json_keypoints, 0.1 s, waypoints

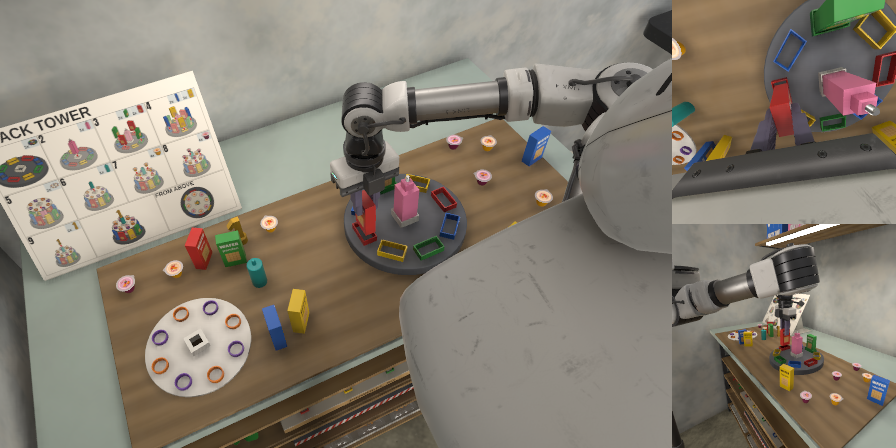R 645 21 122, 0 0 -100, 0 -100 0, 21. Base. Camera 82 297 862, 58 -22 -78, -42 -91 -6
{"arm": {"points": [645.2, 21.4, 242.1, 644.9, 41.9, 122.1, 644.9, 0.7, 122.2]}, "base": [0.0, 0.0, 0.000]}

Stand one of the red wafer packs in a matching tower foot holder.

{"arm": {"points": [645.4, 22.6, 241.2, 645.1, 40.5, 121.2, 645.6, 4.1, 121.3]}, "base": [0.3, 0.4, 0.000]}
